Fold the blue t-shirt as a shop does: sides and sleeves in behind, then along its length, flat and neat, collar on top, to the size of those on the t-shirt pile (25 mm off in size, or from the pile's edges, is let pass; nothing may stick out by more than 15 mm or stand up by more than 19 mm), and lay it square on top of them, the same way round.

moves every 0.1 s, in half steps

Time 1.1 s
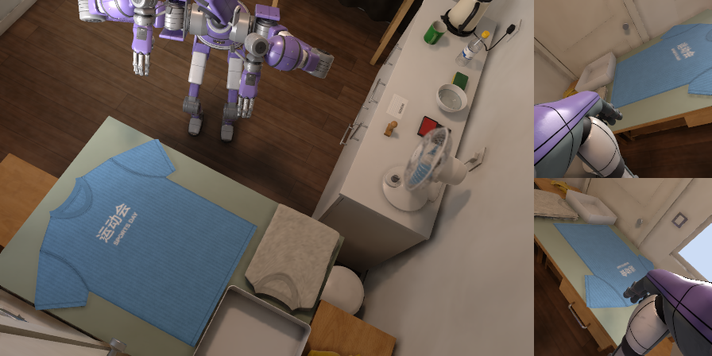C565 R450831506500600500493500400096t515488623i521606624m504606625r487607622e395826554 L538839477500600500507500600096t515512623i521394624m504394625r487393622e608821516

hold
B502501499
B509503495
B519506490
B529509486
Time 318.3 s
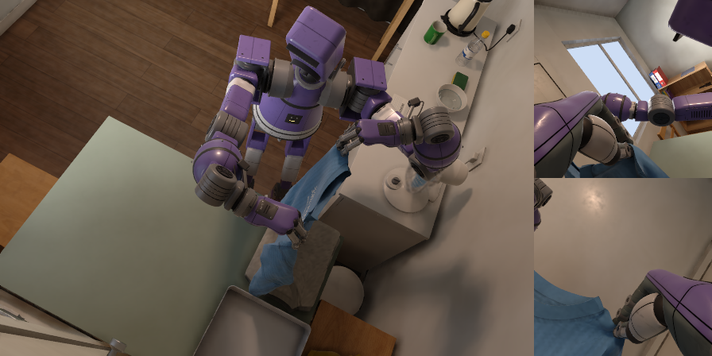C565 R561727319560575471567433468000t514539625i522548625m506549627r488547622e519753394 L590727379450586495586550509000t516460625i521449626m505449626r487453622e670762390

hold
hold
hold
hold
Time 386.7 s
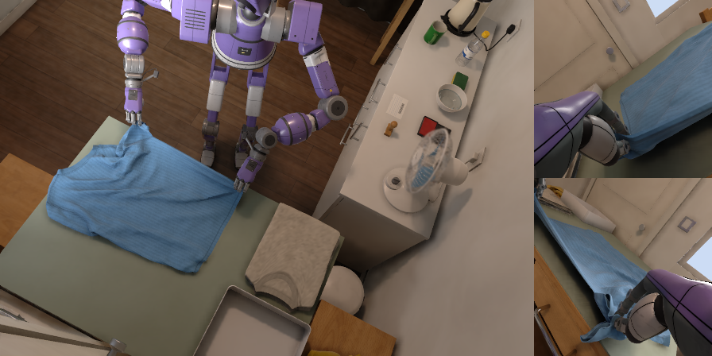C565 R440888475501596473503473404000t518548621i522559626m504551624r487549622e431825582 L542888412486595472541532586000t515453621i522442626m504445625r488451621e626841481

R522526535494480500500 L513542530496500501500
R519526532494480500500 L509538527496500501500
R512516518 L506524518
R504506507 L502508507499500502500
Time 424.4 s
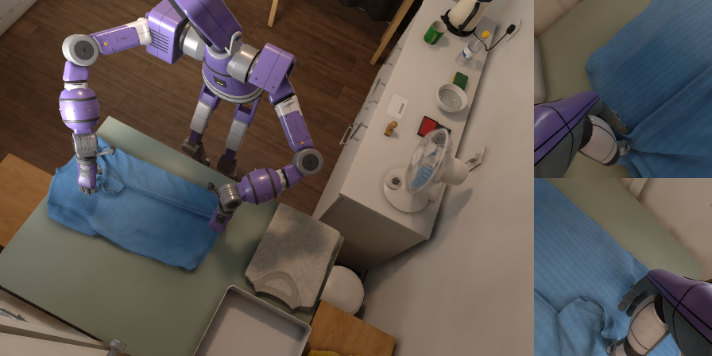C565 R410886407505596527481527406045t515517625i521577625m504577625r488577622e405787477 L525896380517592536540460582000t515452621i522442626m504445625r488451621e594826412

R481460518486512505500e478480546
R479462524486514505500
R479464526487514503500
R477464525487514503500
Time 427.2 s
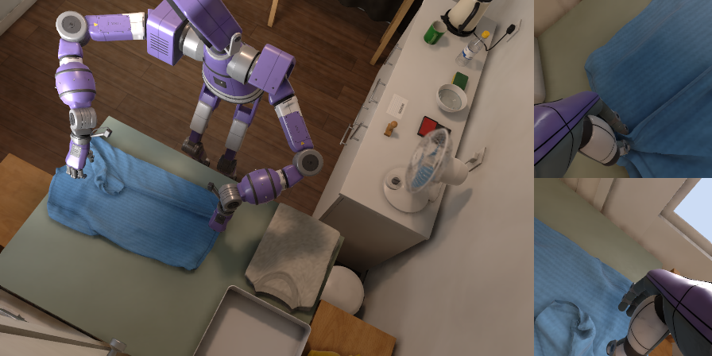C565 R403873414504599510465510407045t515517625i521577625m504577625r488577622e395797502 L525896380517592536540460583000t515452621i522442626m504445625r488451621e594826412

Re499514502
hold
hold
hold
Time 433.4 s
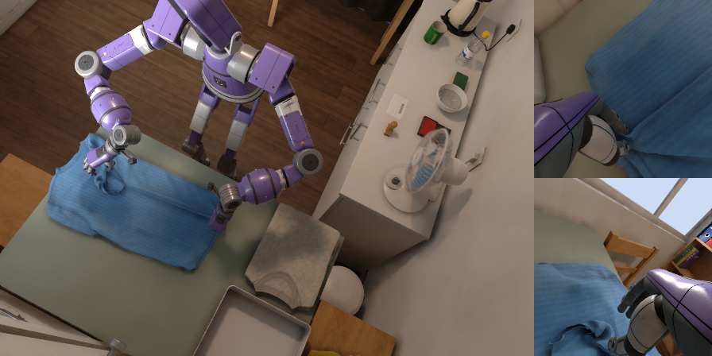C565 R415879414494600498405493468033t515524624i521572625m504573625r487572622e406830489 L525896380517592536540460582000t515452621i522442626m504445625r488451621e594826412

R506550500500522500500i500496500m500495500e520522480
R504550499500520500500t500504499i500497500m500498500
R503548497500514500500t500498500i500499500m500499500r500499500
R504548499
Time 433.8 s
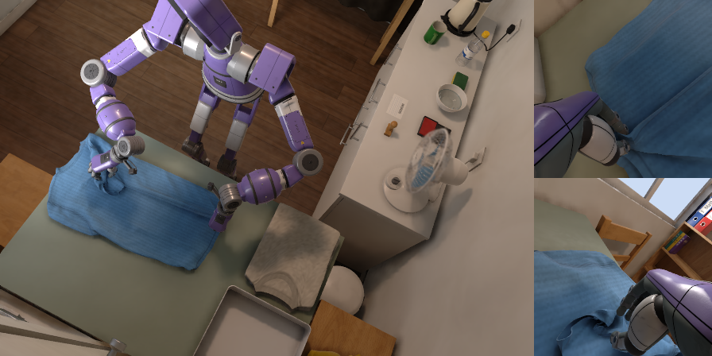C565 R416888413494600499402493481024t515529624i521567625m504569625r488569622e410835486 L525896380517592536540460582000t515452621i522442626m504445625r488451621e594826412

R502548499
R502542499
R502526501
hold
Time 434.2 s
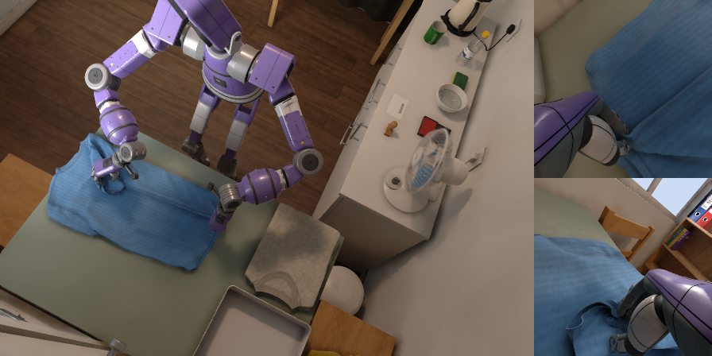C565 R417897413494600499402494482027t515526624i521568625m504569625r488569622e412839486 L525896380517592536540460582000t515452621i522442626m504445625r488451621e594826412

R500500500
hold
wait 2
R500504500
R500506500t500501500i500498500m500497500r500497500
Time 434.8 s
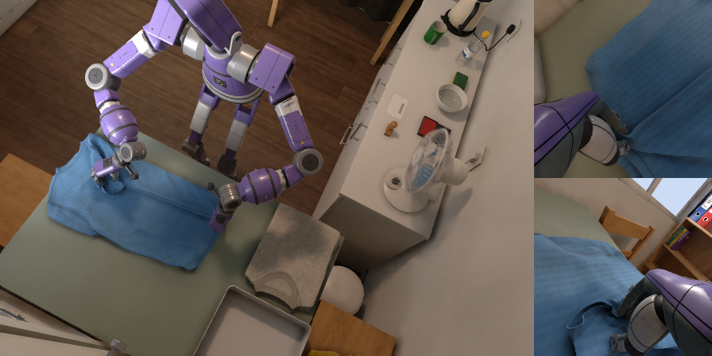C565 R417898413494600499402493482027t515526624i521568625m504569625r488569622e412839486 L525896380517592536540460582000t515452621i522442626m504445625r488451621e594826412

R498506499t500504500i500496500m500495500r500496500
R496504499m500495500r500495500
R496502499i500496500m500495500r500495500
R496502499t500503500i500496500m500496500r500496500
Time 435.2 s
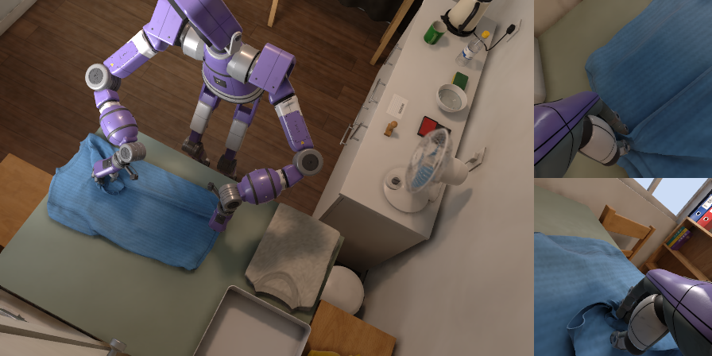C565 R416899413494600499402493482018t515529624i521563625m504563625r488563622e413839486 L525896380517592536540460582000t515452621i522442626m504445625r488451621e594826412

Rt500503500
Rt500503500i500496500m500495500r500495500
Rt500503500i500496500m500495500r500495500
Rt500504500i500496500m500495500r500495500
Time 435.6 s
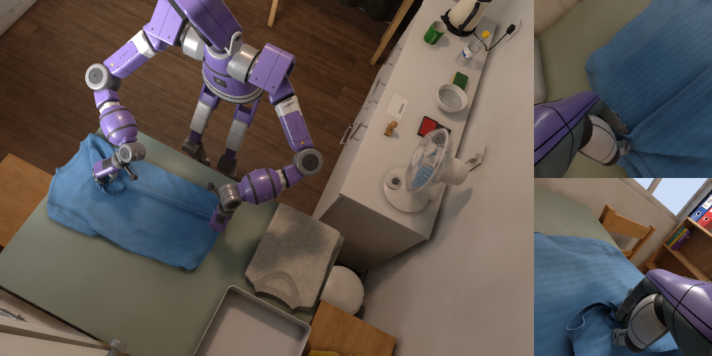C565 R416899413494600499402493482010t516532624i521559625m504557626r488558622e413839486 L525896380517592536540460582000t515452621i522442626m504445625r488451621e594826412

Ri500495500m500495500r500495500
Rt499504500i500495500m500495500r500495500
Rt499504500i500495500m500495500r500495500
Ri500494500m500494500r500494500
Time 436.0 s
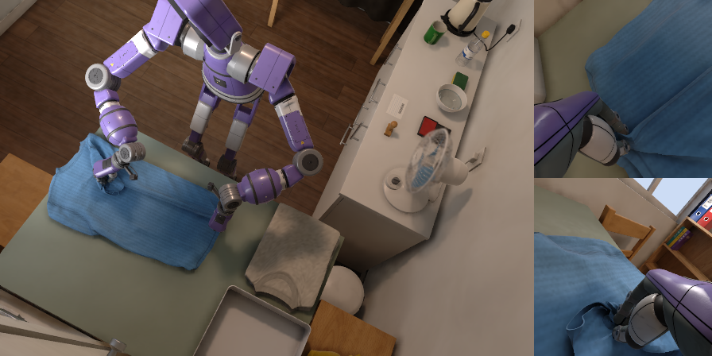C565 R416899413494600499402493482001t515537624i521554626m504552626r488552622e413839486 L525896380517592536540460582000t515452621i522442626m504445625r488451621e594826412

Rt500504500i500494499m500494499r500494500
Rt500505500i500493498
hold
Rt500506500m500499500
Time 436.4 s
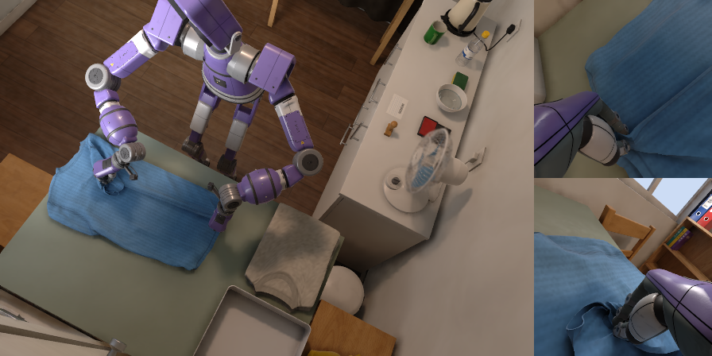C565 R416899413494600499402493482000t515539625i522549625m504547625r488547622e413839486 L525896380517592536540460582000t515452621i522442626m504445625r488451621e594826412

Rt500507499
Rt500507499
Rt501509497i499497499m500497499
Rt503522491i498489496m501493497
Rt505533483i497482491m501490494
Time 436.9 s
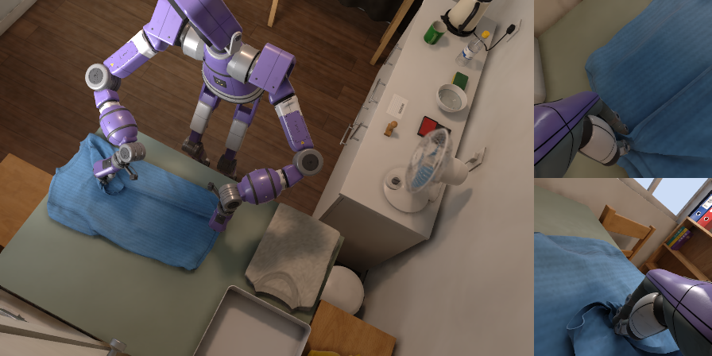C565 R416899413494600499402493482000t514544624i522550626m504547626r488547622e413839486 L525896380517592536540460582000t515452621i522442626m504445625r488451621e594826412

Rt505535480i497479489m501489493
Rt505533481
Rt505532482
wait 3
Rm501490494
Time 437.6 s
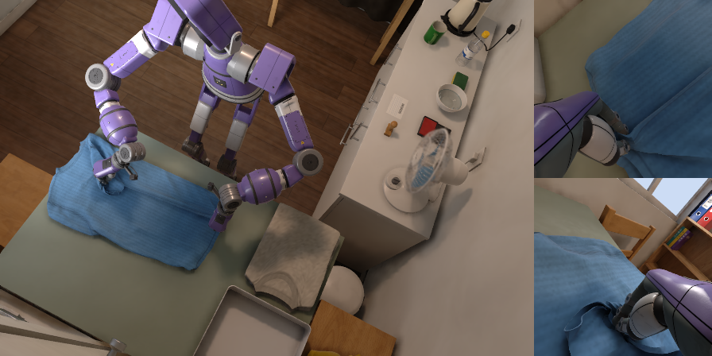C565 R416899413494600499402493482000t514547623i522550625m504546625r488547622e413839486 L525896380517592536540460582000t515452621i522442626m504445625r488451621e594826412

hold
Ri497479490
R498498499
R496492499
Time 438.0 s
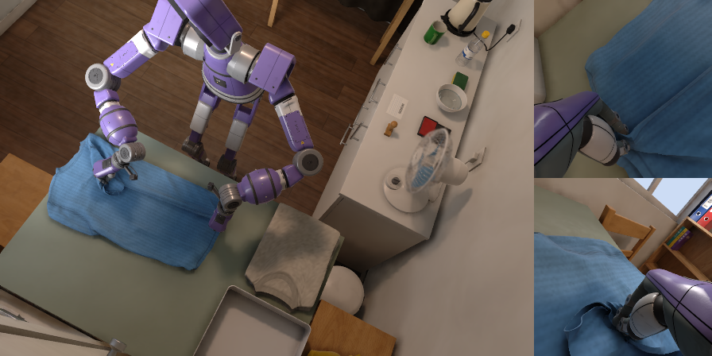C565 R416899413494600499402493482000t513547623i521550626m503546625r488547622e412839486 L525896380517592536540460582000t515452621i522442626m504445625r488451621e594826412

R490484497
R486478496501500496500
R483474495502500494500e485480502
R482472497500500494500e484478504
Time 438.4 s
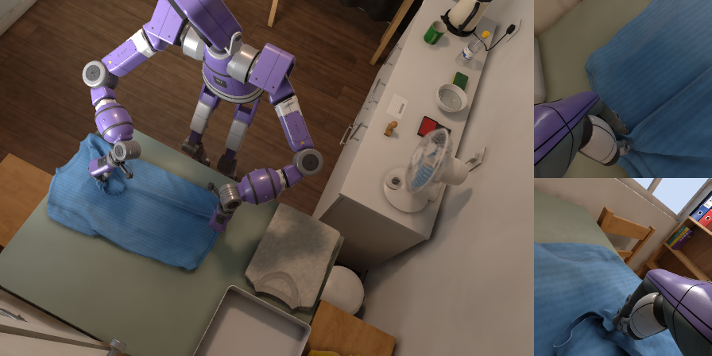C565 R413894412496600499402496482000t513547623i521550626m503546625r488547622e411836486 L525896380517592536540460582000t515452621i522442626m504445625r488451621e594826412

R482472497500500494500
R483472495502500494500
R486480496502500494500
Rt502496502i500501500m501504501r500504500
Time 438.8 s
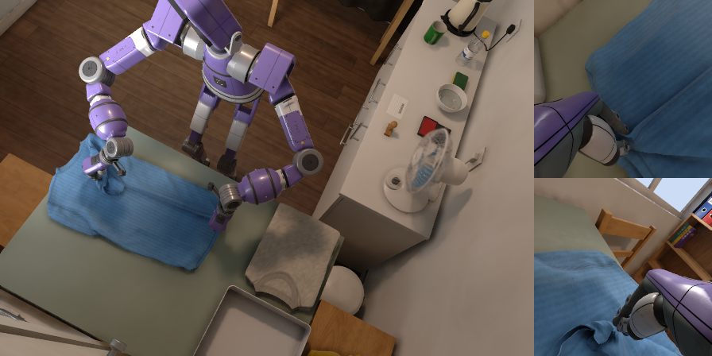C565 R410889412501600499402500482000t513547623i521550626m503546625r488547622e408833487 L525896380517592536540460582000t515452621i522442626m504445625r488451621e594826412

Rt501495501m501505501
hold
Rt500498499
Rt500501499i500497499m500501500
Rt500503498i500497499
